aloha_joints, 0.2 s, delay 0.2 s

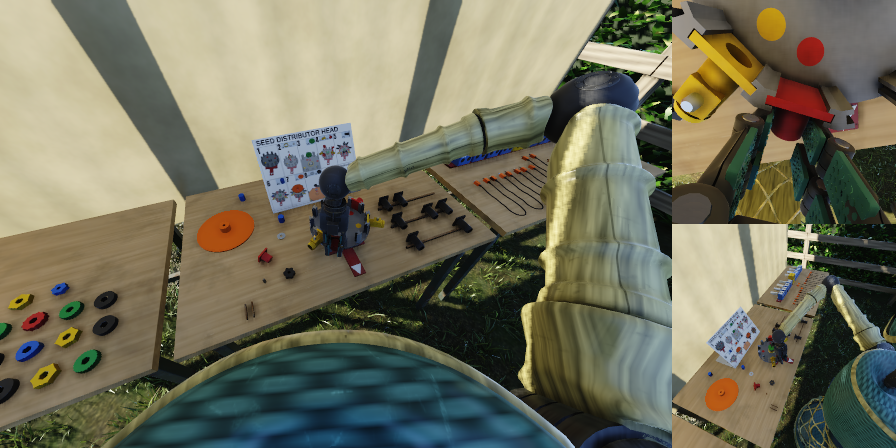R joints 110 31 60 121 106 65 91, 556 -27 907, -16 3 -99, -20 -98 0, 26. Torso joints 646. Base. Head -4 48. Camera 129 -6 1492, 67 -4 -74, -6 -100 0
[1.920, 0.545, 1.048, 2.108, 1.854, 1.131, 1.586, 0.23, 0.646, 0.000, 0.000, 0.000, -0.064, 0.838]

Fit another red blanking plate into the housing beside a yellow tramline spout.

[1.920, 0.545, 1.049, 2.109, 1.854, 1.131, 1.588, 0.36, 0.646, 0.000, 0.000, 0.000, -0.064, 0.838]
